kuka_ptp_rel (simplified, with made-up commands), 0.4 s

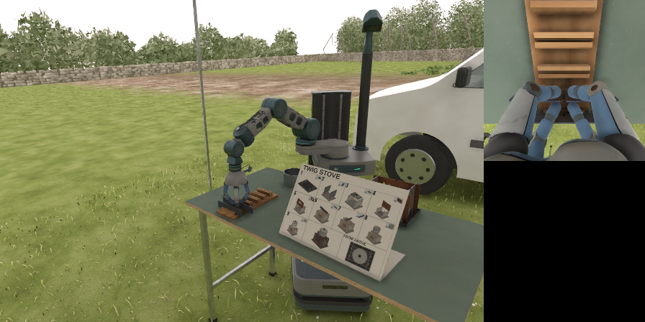R joints 79 -33 51 77 0 53 -53, 418 -506 826, 0 0 -100, 99 11 0, 25, tips 0 -22 158, 22 0 157, 0 22 157, -22 0 158. Torso joints 586. Base. Camera 1747 -310 1479, -94 -12 -32, -11 99 -5

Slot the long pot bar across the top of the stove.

PTP_REL {A1 -0.10, A2 0.12, A3 0.31, A4 -0.17, A5 0.00, A6 -0.13, A7 -0.02}
GRIP(9.7)
SET_thumb({thumb_x 0.0, thumb_y 4.9, thumb_z 0.1})
SET_index({index_x -4.5, index_y 0.0, index_z 0.1})
SET_middle({middle_x 0.0, middle_y -3.6, middle_z 0.1})
SET_ring({ring_x 5.7, ring_y 0.0, ring_z 0.1})
